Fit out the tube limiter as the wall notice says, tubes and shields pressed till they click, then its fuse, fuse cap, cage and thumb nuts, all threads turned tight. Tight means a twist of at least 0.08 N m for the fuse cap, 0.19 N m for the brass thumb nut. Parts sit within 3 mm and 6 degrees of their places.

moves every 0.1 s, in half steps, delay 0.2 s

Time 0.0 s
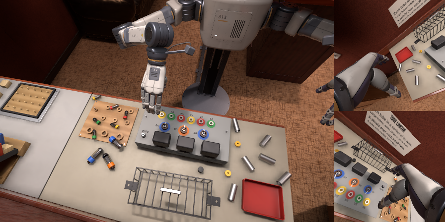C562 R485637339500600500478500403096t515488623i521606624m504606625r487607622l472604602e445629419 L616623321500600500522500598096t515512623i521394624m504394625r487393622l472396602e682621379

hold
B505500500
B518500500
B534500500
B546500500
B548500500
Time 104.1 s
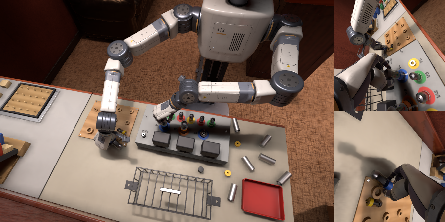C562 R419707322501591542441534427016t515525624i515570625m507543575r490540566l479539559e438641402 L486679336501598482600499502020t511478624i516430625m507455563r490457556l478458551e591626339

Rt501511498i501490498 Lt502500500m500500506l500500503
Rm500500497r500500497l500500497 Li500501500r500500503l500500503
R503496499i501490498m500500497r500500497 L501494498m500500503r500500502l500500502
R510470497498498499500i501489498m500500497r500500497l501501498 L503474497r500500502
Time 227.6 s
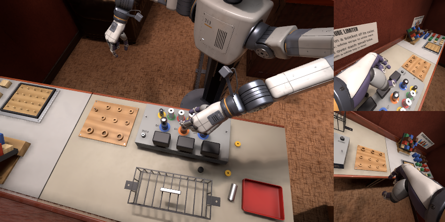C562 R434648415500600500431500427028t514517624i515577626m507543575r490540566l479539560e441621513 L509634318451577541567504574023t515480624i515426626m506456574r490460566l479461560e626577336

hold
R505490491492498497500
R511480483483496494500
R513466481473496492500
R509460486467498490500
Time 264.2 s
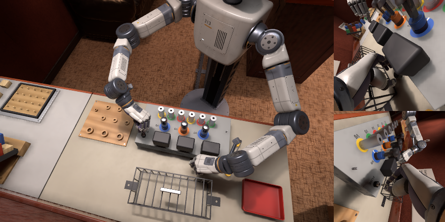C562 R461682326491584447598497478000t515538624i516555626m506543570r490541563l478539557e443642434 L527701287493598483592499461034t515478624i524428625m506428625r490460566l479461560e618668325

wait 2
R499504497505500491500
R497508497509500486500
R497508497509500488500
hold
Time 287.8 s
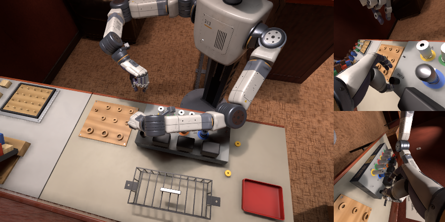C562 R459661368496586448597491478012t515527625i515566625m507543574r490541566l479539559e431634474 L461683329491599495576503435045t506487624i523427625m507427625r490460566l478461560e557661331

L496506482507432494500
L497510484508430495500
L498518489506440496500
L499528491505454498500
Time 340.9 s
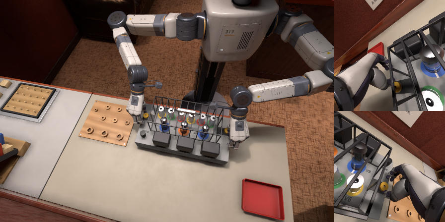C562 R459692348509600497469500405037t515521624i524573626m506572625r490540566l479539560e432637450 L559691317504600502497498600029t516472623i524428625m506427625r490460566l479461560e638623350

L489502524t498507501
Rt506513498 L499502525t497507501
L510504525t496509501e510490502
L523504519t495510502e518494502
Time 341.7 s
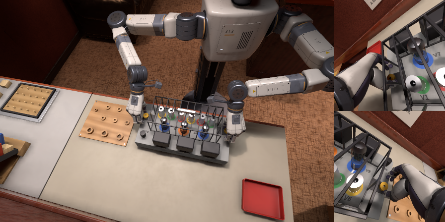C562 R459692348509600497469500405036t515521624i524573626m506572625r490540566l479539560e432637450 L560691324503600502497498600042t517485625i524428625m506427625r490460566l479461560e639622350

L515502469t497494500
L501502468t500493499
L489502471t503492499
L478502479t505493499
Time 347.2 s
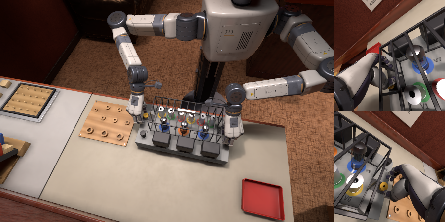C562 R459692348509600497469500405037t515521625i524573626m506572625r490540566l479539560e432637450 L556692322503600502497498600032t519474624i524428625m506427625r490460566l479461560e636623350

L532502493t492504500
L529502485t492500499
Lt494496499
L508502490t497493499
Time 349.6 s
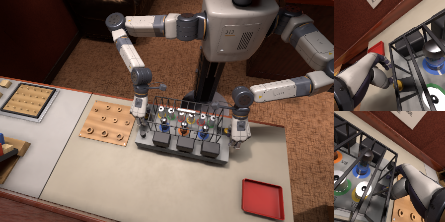C562 R464692344509600497469500405028t522530623i524573626m506572625r490540566l479539560e431636444 L562692317504600502497498600028t521471624i524428625m506427625r490460566l479461560e640623350

R495500485t493499500 L485500499t497507501
R492500486t493497500 L485500501t497508501e484494498
R489502490t493496500 L485502505
R486502491t494496500 L488502509t499508500
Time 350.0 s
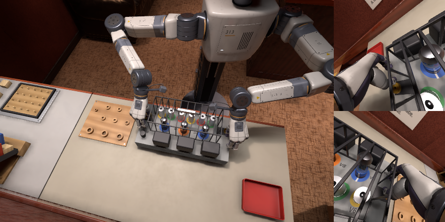C562 R463692341509600497469500405029t518528623i524573626m506572625r490540566l479539560e430635441 L559692316503600502497498600031t517474624i524428625m506427625r490460566l479461560e638624350

R486502493t493496500 L488502510t499508500
R485502495t493495500 L489502513t499509501
R484502498t493495501 L490500516t498510501
R482502502t493494501 L494500517t498510501
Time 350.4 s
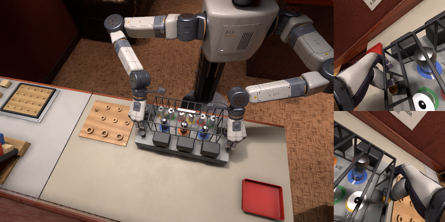C562 R462692339509600497469500405032t516526623i524573626m506572625r490540566l479539560e430635440 L557692317503600502497498600032t516475624i524428625m506427625r490460566l479461560e636623350

R483502506t493493501 L498502518t497510501
R485502507t494492500 L499502519t496510501
R488502510t495491500 L504502518t495510501
R491502512t497490501 L507500515
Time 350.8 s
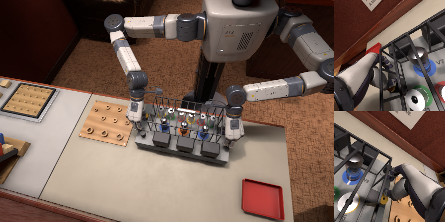C562 R459692339509600497469500405032t513526624i524573626m506572625r490540566l479539560e430635442 L556692320503600502497498600037t518479625i524428625m506427625r490460566l479461560e635623350

R493502514t498490501 L510500512t495504500
R493502514t500490501 L510500512
R495502515t502491501 L513500511t494499499
R499502515t504492501 L514500507t494498499
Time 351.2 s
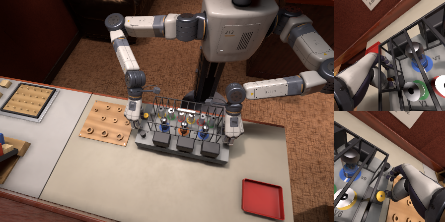C562 R457692341509600497469500405036t509522624i524573626m506572625r490540566l479539560e431636444 L557692322503600502497498600043t517485625i524428625m506427625r490460566l479461560e636623350

R503500514t505494501 L516500504t495496499
R507500511t505498500 L517498500t498494499
R505500510t505500500 L515500499t499493499
R507500509t506502500 L517500495t499492499
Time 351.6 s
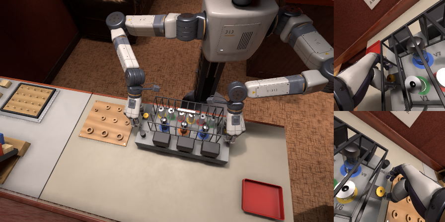C562 R457692344509600497469500405042t511515625i524573626m506572625r490540566l479539560e431636447 L559692324503600502497498600043t513486625i524428625m506427625r490460566l479461560e638623350

R510500508t506502500 L515500493t499491499
R512500507t505503500 L515500488t499490499
R514500507t506503500 L513500488t500489499
R516500504t506503500 L512500485t500488499
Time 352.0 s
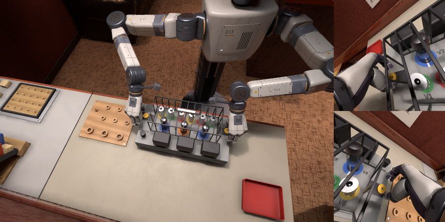C562 R458692346509600497469499405040t513517624i524573626m506572625r490540566l479539560e432636449 L561692324504600502497498600042t513485624i524428625m506427625r490460566l479461560e640623350

R515500499t506504500 L511498483t502487499
R515500495t506504500 L507498481t503487499
R515500493t506505500e498508493 L502500482t505488499
R515500493t506507500e498504487 L498500482t506491499
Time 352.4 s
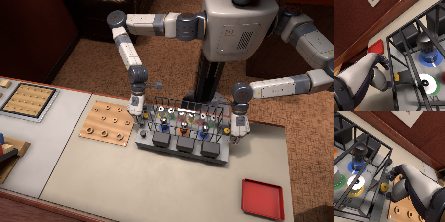C562 R460692347509600497469500405040t514517625i524573626m506572625r490540566l479539560e431636449 L563692322504600502497498600036t510479624i524428625m506427625r490460566l479461560e642623351

R512500490t506508500e497500484 L495500483t507494499
R509502486t505509499e495498485 L492502486t507497500
R508500484t504510499e495500483 L490500488t506500500
R505500485t501510499e495494483 L489502490t505503501
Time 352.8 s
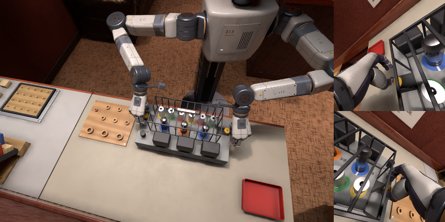C562 R463692346509600497469500405040t518517625i524573626m506572625r490540566l479539560e431637447 L563692319504600502497498600028t514471623i524428625m506427625r490460566l479461560e642623351

R501500485t498508499e496494482 L486502491t504505501
R497500486t497506499 L485500495t504506501
R495500485t495505499 L484500498t503506501
R495502485t494503499 L485502501t501507501
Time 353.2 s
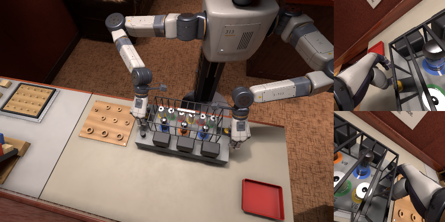C562 R464692343509600497469500405033t521524624i524573626m506572625r490540566l479539560e430636443 L562692317504600502497498600030t517472624i524428625m506427625r490460566l479461560e640624350

R494502487t493500500 L485502501t500507501
R491502490t493499500 L485502505t500508501
R486500493t494498500 L485502507t500508501e484494498
R483500494t493498499 L486502510t500509501
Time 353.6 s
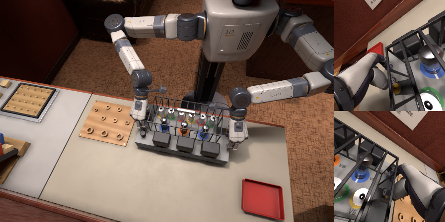C562 R463692341509600497469500405033t518525624i524573626m506572625r490540566l479539560e430635441 L559692316504600502497498600032t517475624i524428625m506427625r490460566l479461560e638624350

R481502493 L487502512
R482502498t491499499 L488502515t499510501
R480502501t490499500 L492502516
R479502505t489498500 L496502518t497510500
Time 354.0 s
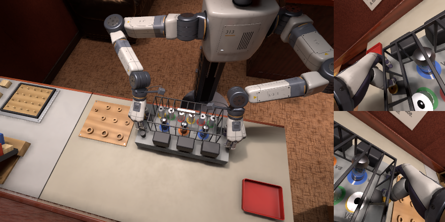C562 R462692339509600497469500405034t519524624i524573626m506572625r490540566l479539560e430635440 L557692318503600502497498600033t518476624i524428625m506427625r490460566l479461560e636623350

R476504506t488497500 L498502518t496510500
R484504509t492494500 L499500519t495510500
R489502513t494492501 L505500517t494508500
R493500512t499493501 L510500514t494505500
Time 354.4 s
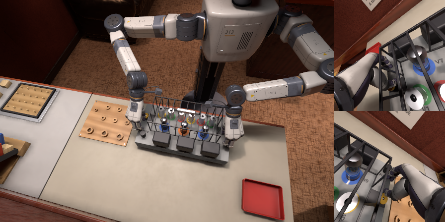C562 R458692340509600497469500405032t509525623i524573626m506572625r490540566l479539560e430635442 L556692320503600502497498600039t518482624i524428625m506427625r490460566l479461560e635623350

R493500512t502493501 L510500512t494502500
R495502513t503493501 L511500510t495498500
R498500512t505495501 L512500507t496495500
R502500513t505498501 L514500503t497494500
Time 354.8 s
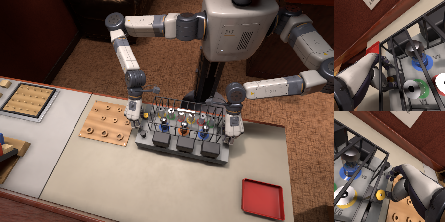C562 R457692342509600497469500405038t509519624i524573626m506572625r490540566l479539560e431636445 L557692323503600502497498600044t514487625i524428625m506427625r490460566l479461560e636623350

R504500512t505499500 L516500502t497493499
R506500513t505498500 L517500500t497493499
R507498511t506498500 L518500498500500500500t497492499
R512498509e502510511 L518500492t496491499
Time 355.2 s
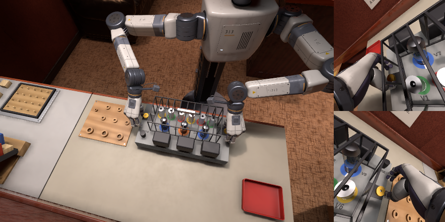C562 R456692344509600497469500405037t512521624i524573626m506572625r490540566l479539560e431636447 L559692324503600502497498600042t516485625i524428625m506427625r490460566l479461560e638623350

R514498507t506497501 L517500489t496490499
R517498506t507498501 L517500487t495489498
R516498504 L516502485t495487498
R515500499t506502500 L514502480t495485498
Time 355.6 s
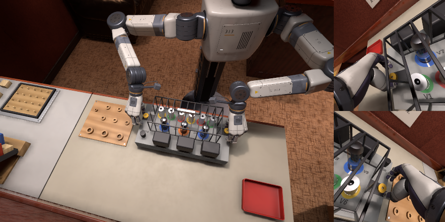C562 R458692347509600497469500405040t514518625i524573626m506572625r490540566l479539560e432637449 L561692324503600502497498600043t516485625i524428625m506427625r490460566l479461560e640623350

R517500495t506503500 L510500478t498485498
R514500492t503505499 L503500480t503487498
R511500493t503506499 L499500485t504494499
R510500491t502508499 L496500488t504498500
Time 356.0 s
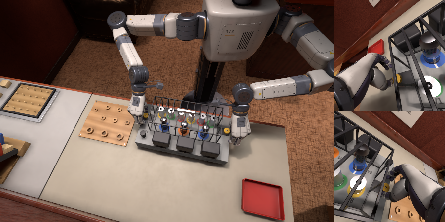C562 R461692347509600497469500405042t517516625i524573626m506572625r490540566l479539560e432637448 L564692321503600502497498600029t510472623i524428625m506427625r490460566l479461560e642623351

R510500489t503509499 L495500490t505502501
R510498484t502510499 L493502489t504504501
R507500486t500509499 L491502488t504505501
R504500484t499509499 L489502490t504506501
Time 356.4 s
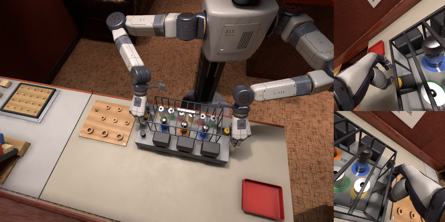C562 R463692346509600497469500405039t519518625i524573626m506572625r490540566l479539560e431636446 L563692318503600502497498600028t513471623i524428625m506427625r490460566l479461560e641623350

R497500484t498509499 L486500493t504506501
R494500483t497507499 L482502496t505506501
R493500485t496505500 L481502499t506506501e482496498
R492500486t495504500 L482502502
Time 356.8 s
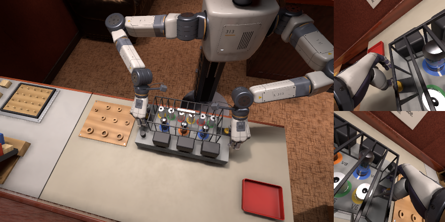C562 R464692343509600497469500405034t519524624i524573626m506572625r490540566l479539560e430636443 L561692316503600502497498600032t514474623i524428625m506427625r490460566l479461560e640624350

R490500488t494504499 L485502505t504507501
R485500488t493503499 L486502510t503508501
R482500491 L485502512t503509502
R483500494t493499500 L484502513t503510502
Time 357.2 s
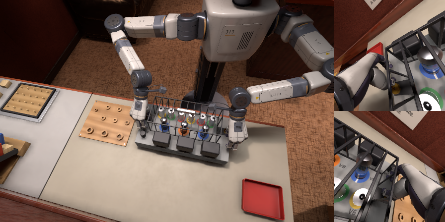C562 R463692340509600497469500405031t518527624i524573626m506572625r490540566l479539560e430635441 L559692316503600502497498600032t516474624i524428625m506427625r490460566l479461560e637623350

R484502498t493497500 L488502515t501510501
R483502500t492496500 L492502516t499508501
R483502505t493494500 L496502518t497508500
R483502505t494492500 L498502518t496508500
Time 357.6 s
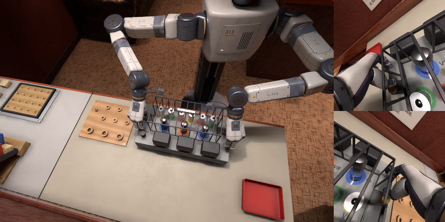C562 R460692339509600497469500405029t515528624i524573626m506572625r490540566l479539560e430635441 L557692318503600502497498600035t520478625i524428625m506427625r490460566l479461560e635623350

R485502507t495491500 L501500515t495503500
R486502510t495489501 L503500514t494503500
R489502513t497489501 L508498514t494501500
R493500514t500490501 L510498512
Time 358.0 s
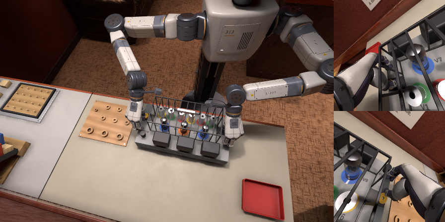C562 R458692340509600497469500405032t510525623i524573626m506572625r490540566l479539560e430635442 L556693321503600502497498600039t518482625i524428625m506427625r490460566l479461560e635624350

R496500516t501491501 L512500513t493501500
R498500516t503491501 L514500507t493500499
R502500513t504495501 L515500505t494498499
R504500512t505497501 L517500500t494496499
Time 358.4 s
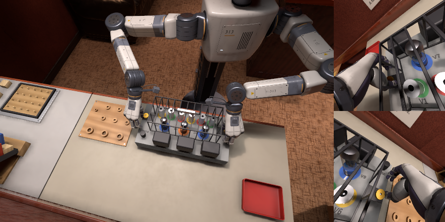C562 R456692343509600497469500405039t510518624i524573626m506572625r490540566l479539560e431636446 L557692323503600502497498600041t516484625i524428625m506427625r490460566l479461560e637624350

R506500513t505498501 L519500501
R507500511t506499501 L520498497t495494499
R509500510 L517498494t497492499
R512500507t506500500 L514500490t499491499
